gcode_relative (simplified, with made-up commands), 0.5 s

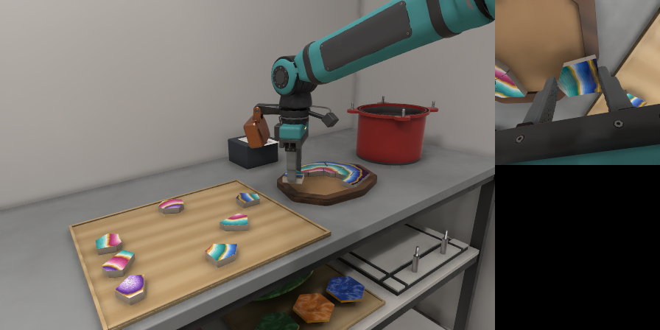R 567 -8 65, 0 0 -100, -54 84 0, 52. Camera 23 556 359, 74 -58 -33, -63 -78 -4

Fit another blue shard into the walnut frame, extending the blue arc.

G91 G1 X-46.4 Y-68.8 Z-6.5 A-0.1 B0.1 C35.5 S42.2
